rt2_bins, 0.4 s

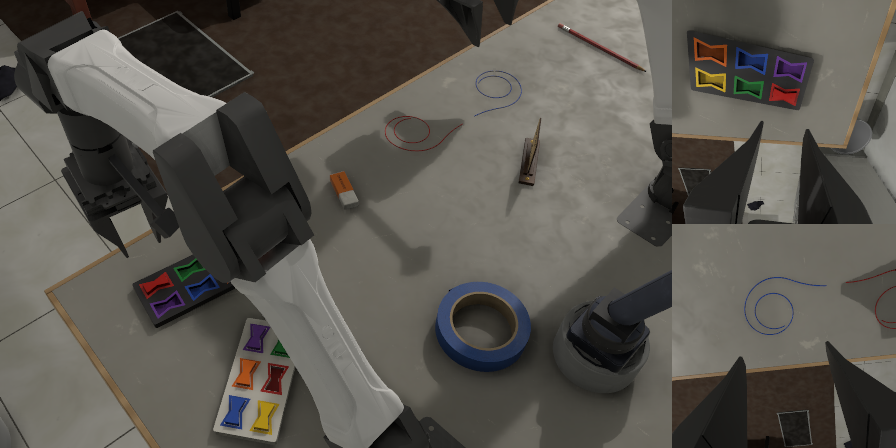R 401 -295 112, -8 0 -100, 2 100 0, 75. L 453 316 99, 1 0 -100, 21 98 0, 38. Camera -67 511 771, 44 -44 -78, -71 -71 0

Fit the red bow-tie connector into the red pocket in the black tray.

1 128 128 128 128 128 128 0 128 128 128 128 128 128 124
